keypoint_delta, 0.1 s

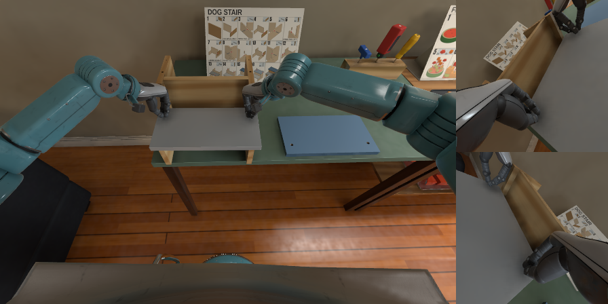R 73 434 442, 0 100 0, -49 0 87, 0, tips 13 40 123, 22 48 125, 4 49 125. L -212 433 440, 0 100 1, -47 1 -88, 0, tips 9 -43 123, 21 -51 124, 2 -52 127. Base. Camera 1371, 0 83 56, 100 0 0

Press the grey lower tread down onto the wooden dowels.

R500502500t501503500i500501501 L500502500498500496502500504t499500501i500500500m501502499 B500500500
